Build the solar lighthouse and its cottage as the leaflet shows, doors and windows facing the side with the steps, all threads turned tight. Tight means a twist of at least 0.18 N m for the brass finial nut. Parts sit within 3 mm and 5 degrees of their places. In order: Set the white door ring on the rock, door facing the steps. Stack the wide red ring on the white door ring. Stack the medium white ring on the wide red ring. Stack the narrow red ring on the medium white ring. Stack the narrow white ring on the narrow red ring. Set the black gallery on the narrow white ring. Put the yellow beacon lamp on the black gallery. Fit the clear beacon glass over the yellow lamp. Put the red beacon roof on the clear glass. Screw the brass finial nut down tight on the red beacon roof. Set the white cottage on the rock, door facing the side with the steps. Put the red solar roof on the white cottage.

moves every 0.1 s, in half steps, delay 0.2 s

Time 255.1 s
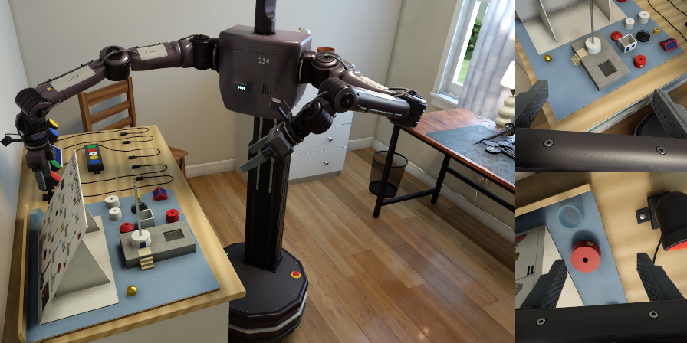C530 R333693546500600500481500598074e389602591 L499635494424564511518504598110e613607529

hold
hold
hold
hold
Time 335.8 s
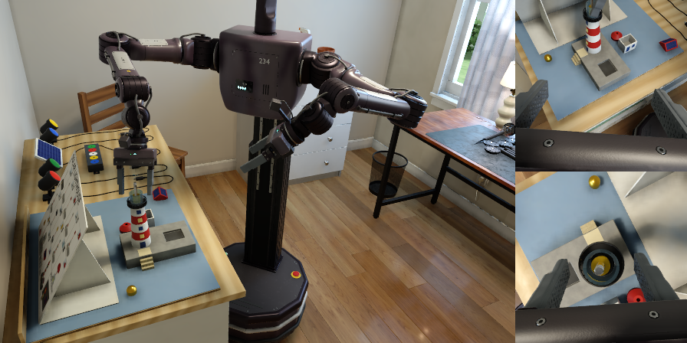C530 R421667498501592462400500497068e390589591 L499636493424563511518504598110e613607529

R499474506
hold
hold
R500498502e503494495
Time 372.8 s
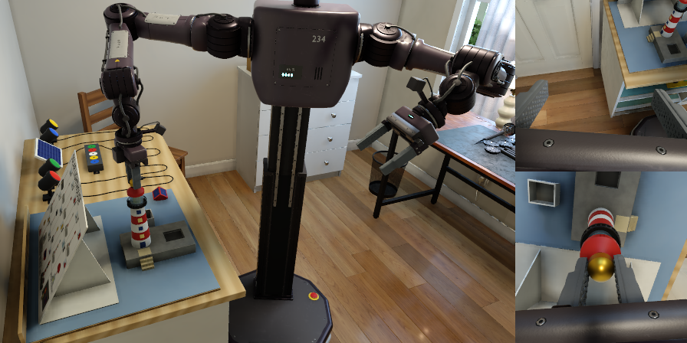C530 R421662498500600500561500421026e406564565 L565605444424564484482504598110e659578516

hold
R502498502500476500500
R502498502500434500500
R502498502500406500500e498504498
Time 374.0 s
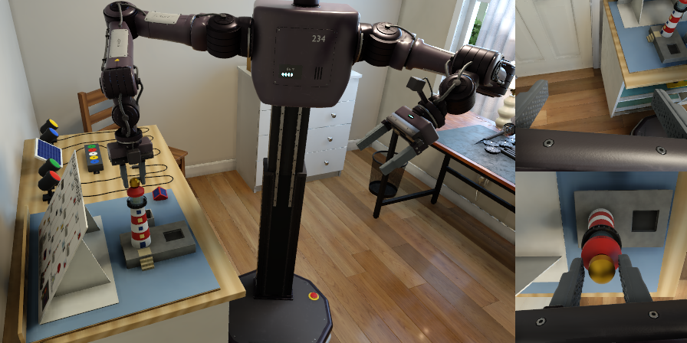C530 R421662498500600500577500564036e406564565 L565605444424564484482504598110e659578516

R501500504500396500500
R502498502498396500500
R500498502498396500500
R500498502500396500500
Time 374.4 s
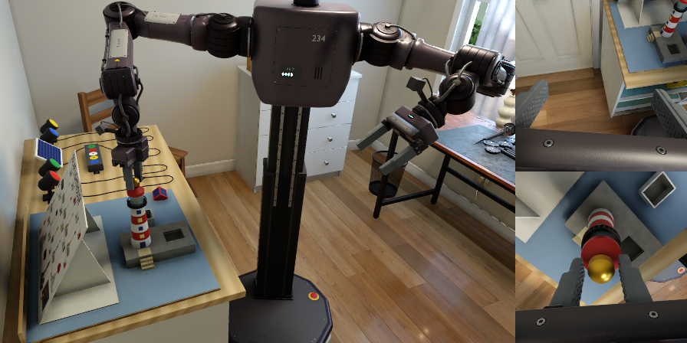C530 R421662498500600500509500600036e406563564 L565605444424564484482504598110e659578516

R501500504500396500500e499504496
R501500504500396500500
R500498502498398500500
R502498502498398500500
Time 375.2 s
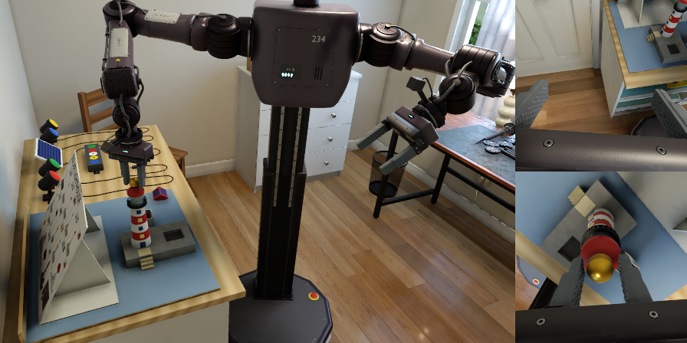C530 R421662498500600500400500509036e406562563 L565605444424564484482504598110e659578516

R500498502500396500500
R501500504500396500500
R500498502500396500500
R503498503500396500500
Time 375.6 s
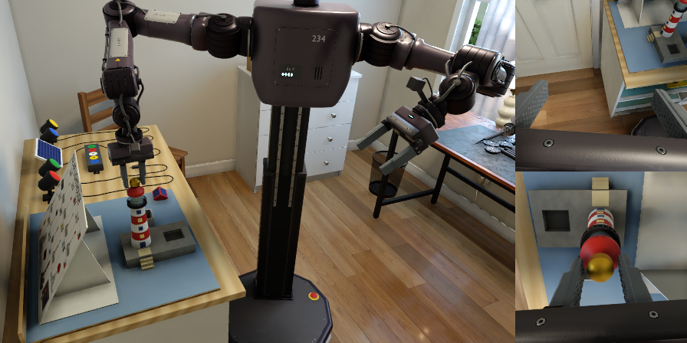C530 R421662498500600500424500436036e406561564 L565605444424564484482504598110e659578516

R502498502500396500500e498504500
R500498502500420500500
R500498502500462500500
R503500503500490500500
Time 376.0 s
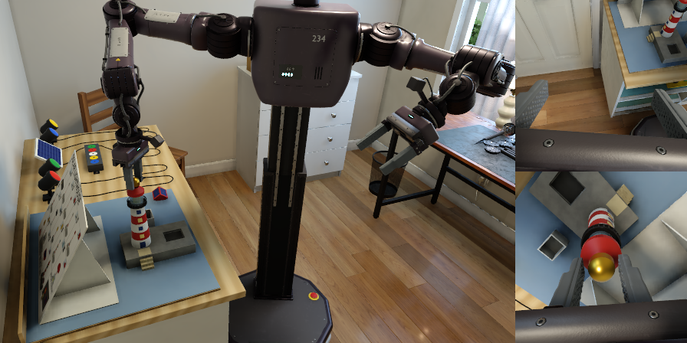C530 R421661498500600500485500401036e406561564 L565605444424564484482504598110e659578516

hold
hold
R500498502500500500464
hold
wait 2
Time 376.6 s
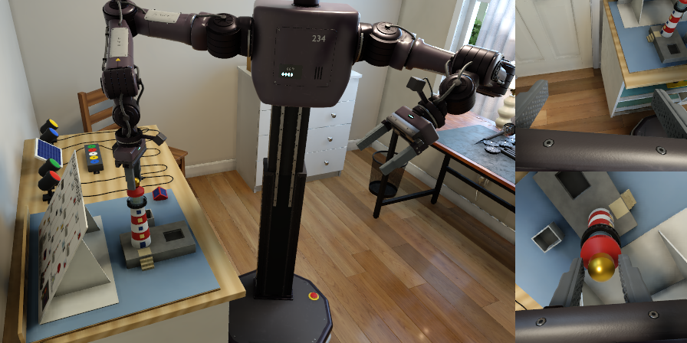C530 R421662498500600500490500401036e406561564 L565605444424564484482504598110e659578516

hold
hold
hold
hold
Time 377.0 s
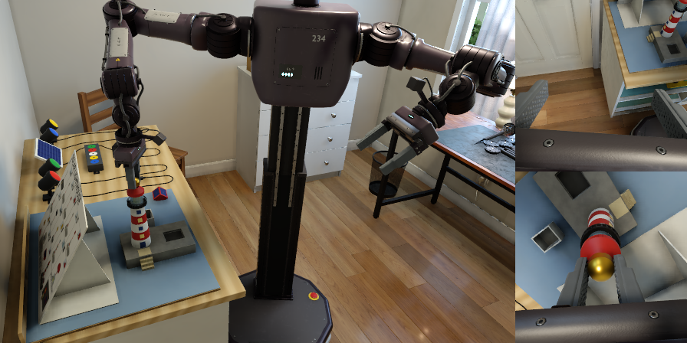C530 R421662498500600500490500401026e406561564 L565605444424564484482504598110e659578516

R501498504500524500500
R501498504500566500500
R502500502500594500500
R502500502500602500500
R500500502500604500500
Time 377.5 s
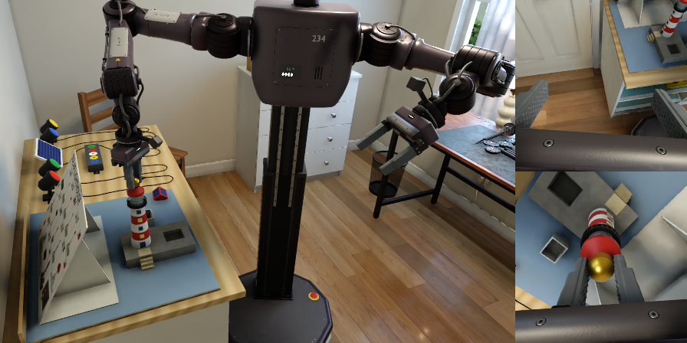C530 R421662498500600500450500414026e406561564 L565605444424564484482504598110e659578516

R500498502500604500500
R500498502500604500500e498510502
R500498502500604500500
R500498500500604500500
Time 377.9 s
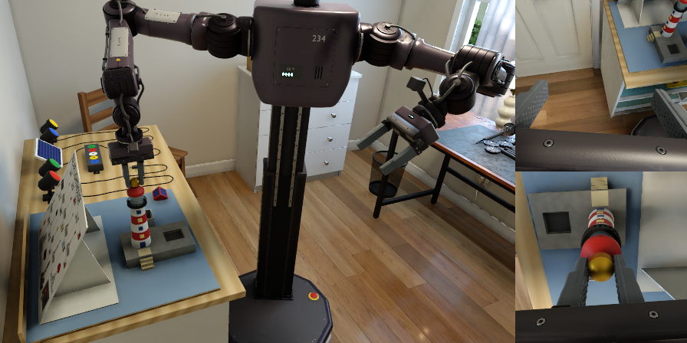C530 R421662498500600500403500474026e406562564 L565605444424564484482504598110e659578516

R500498500500604500500
R498500500500606500500
R498500500500606500500
R498500500500604500500
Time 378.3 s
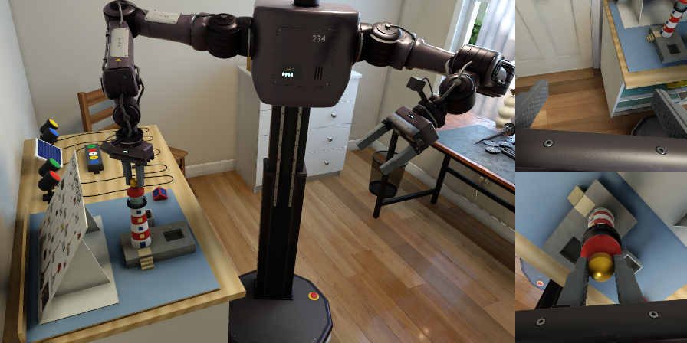C530 R422662498500600500414500551026e406562564 L565605445424563484482504598110e659578516

R498498500500604500500e498510500
R498498502500604500500
R497498503500604500500
R497498503500604500500
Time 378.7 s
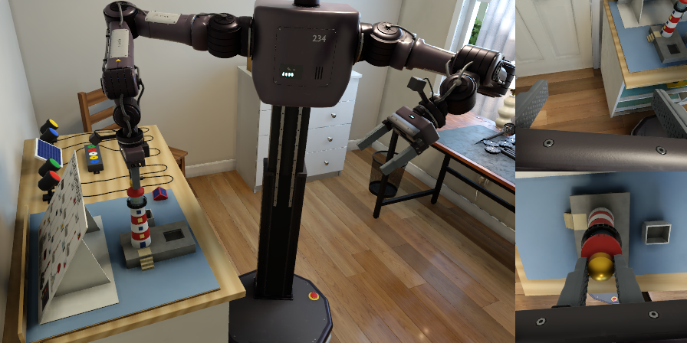C530 R422662498500600500475500597026e406563564 L565605444424563484482504598110e659577516

R497498503500604500500
R497498503500606500500
R497500503500606500500
R497500505500604500500e500506498
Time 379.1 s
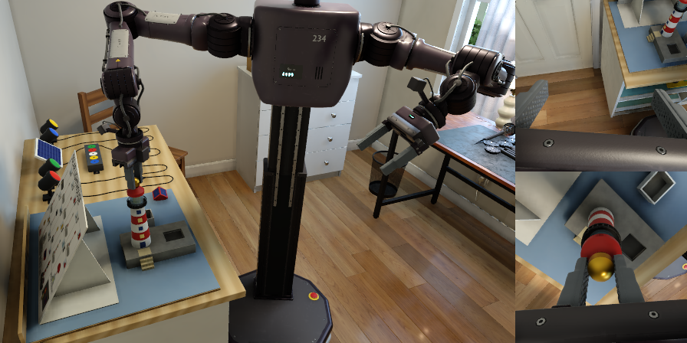C530 R422662498500600500551500586026e406563564 L565605444424563484482504598110e659577516

R497500505500604500500
R497500505500604500500
R499498504500604500500
R499498504500604500500
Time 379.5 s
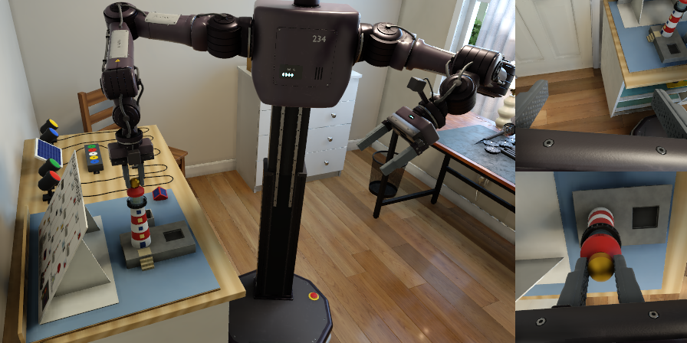C530 R422662498500600500597500524026e406564564 L565605444424563484482504598110e659578516

R499498506500604500500e500508498
R499498506500604500500
R499498506500604500500
R501498506500580500500
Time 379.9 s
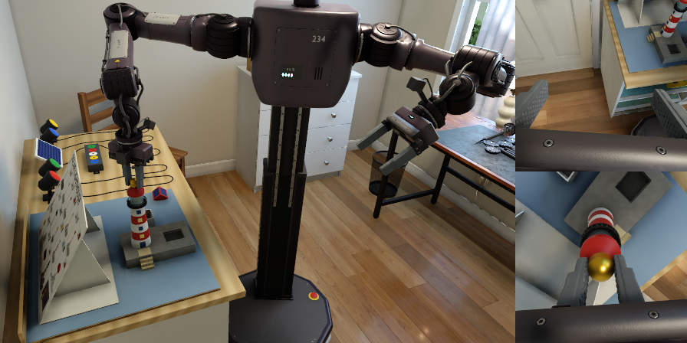C530 R421662498500600500586500448026e406564565 L565605444425564484482504598110e659578516

R501498504500538500500
R501498504500510500500
hold
hold
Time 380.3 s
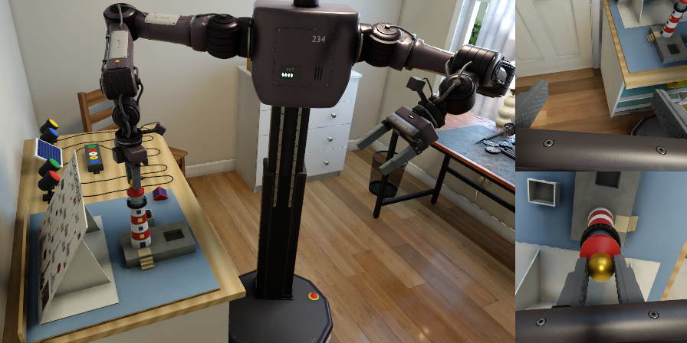C530 R421662498500600500561500421026e406564565 L565605444424564484482504598110e659578516

R501498504500500500510
hold
hold
hold
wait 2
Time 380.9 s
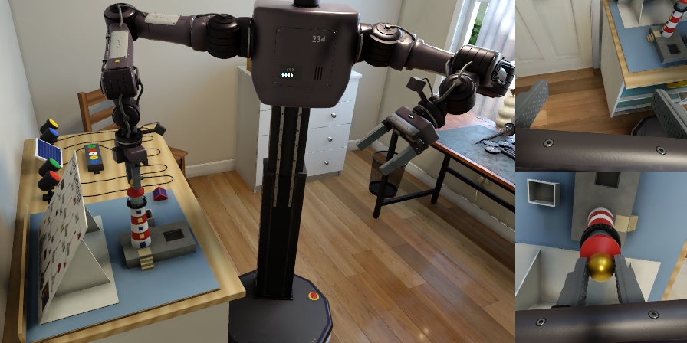C530 R421662498500600500561500421036e406564565 L565605444424564484482504598110e659578516

R502500502500476500500
R502500502500434500500
R500498502500406500500e498504498
R500498502500398500500
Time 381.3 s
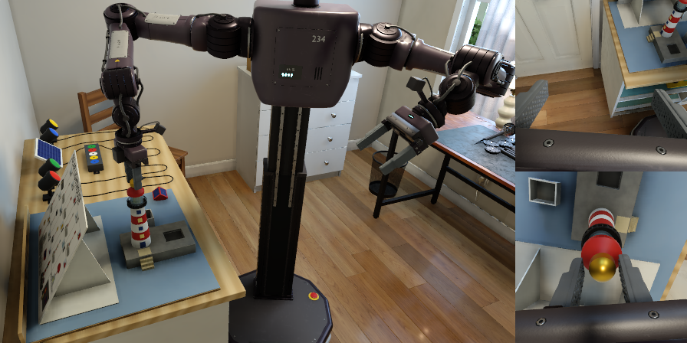C530 R421662498500600500572500430036e406564564 L565605444424564484482504598110e659578516

R500498502500396500500
R503500503500396500500
R502498502498396500500
R502498502500396500500
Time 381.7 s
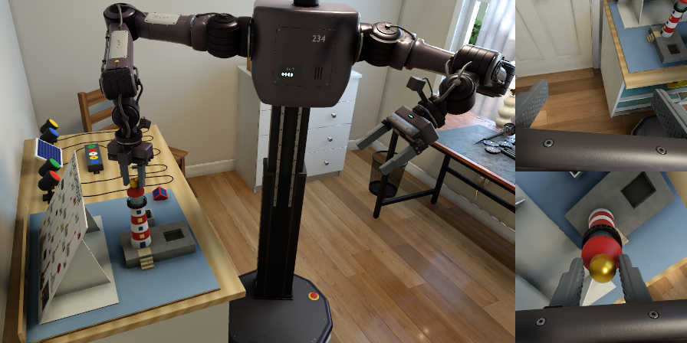C530 R421662498500600500600500500036e406564564 L565605444424564484482504598110e659578516

R500498502500396500500e499502494
R500498502500396500500
R500498502498396500500
R503498503498396500500
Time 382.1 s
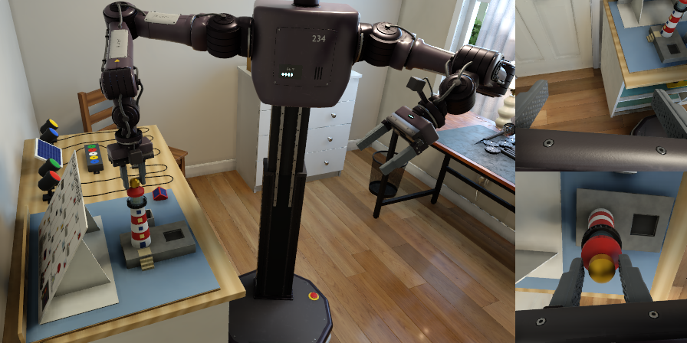C530 R421662498500600500570500571036e406563564 L565605444425564484482504598110e659578516

R503498503500396500500e499504494
R503498503500396502500
R500498502498396500500
R500500502500396500500
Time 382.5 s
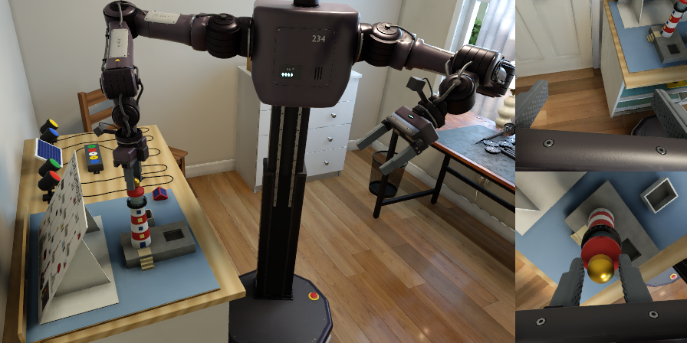C530 R421662498500600500499500600036e406563564 L565605444424564484482504598110e659578516

R500500502500396500500
R500498502500396500500
R500498502500398500500e498504498
R502498502498396500500
